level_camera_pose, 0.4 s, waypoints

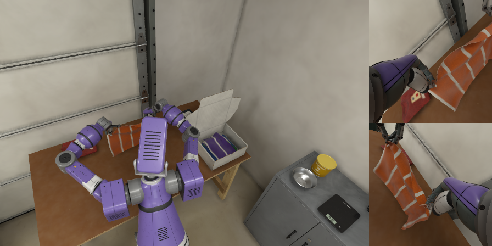R -178 1149 1168, 1 100 0, -87 1 49, 0, tips 15 48 121, 22 54 124, 4 55 124, -12 52 122. L -423 1150 1027, 0 100 0, 28 0 -96, 0, tips 15 -44 122, 20 -57 125, 5 -54 124, -13 -51 122. Base. Camera 1390, 5 70 71, 100 -8 0
R455787542501600500413501549000t500500500i500500500m500500500r500500500 L394788507500600500528500404000t500500500i500500500m500500500r500500500 B500500500

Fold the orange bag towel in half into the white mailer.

R455776540500600500412500547000t506528483i497480490m501492496 L388776501500600500524500403000t505467481i500523489m500508495r500499500
